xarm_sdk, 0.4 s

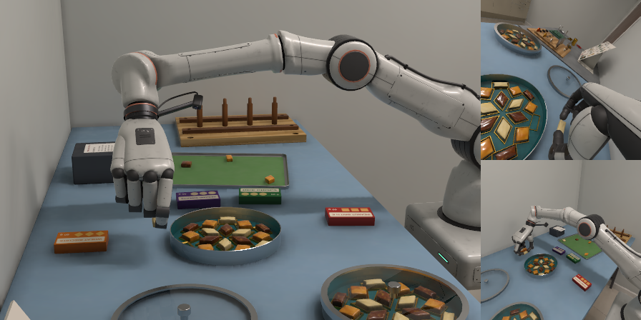R 762 111 59, 1 0 -100, -4 100 0, 14, tips 24 40 155, 25 88 157, 9 62 93, -14 58 83, -31 58 75. Base. Camera 777 1225 526, -14 -94 -30, -99 15 0
arm.set_servo_cartesian([761.6, 110.7, 59.0, -179.8, 0.4, -177.8])
arm.set_gripper_position(87)
arm.move_thumb(24.4, 39.7, 155.1)
arm.move_index(25.3, 88.4, 156.7)
arm.move_middle(9.2, 61.5, 92.8)
arm.move_ring(-13.9, 58.2, 82.8)
arm.move_little(-30.5, 58.2, 74.8)
base.move(0.0, 0.0, 0.0)

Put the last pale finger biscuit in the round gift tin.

arm.set_servo_cartesian([712.8, 108.5, 43.3, -179.7, -0.7, -164.6])
arm.set_gripper_position(0)
arm.move_thumb(24.5, 43.3, 153.5)
arm.move_index(25.4, 85.2, 154.9)
arm.move_middle(9.2, 62.0, 91.9)
arm.move_ring(-14.9, 60.0, 81.9)
arm.move_little(-30.3, 58.6, 74.2)
base.move(-0.1, 0.2, 0.0)
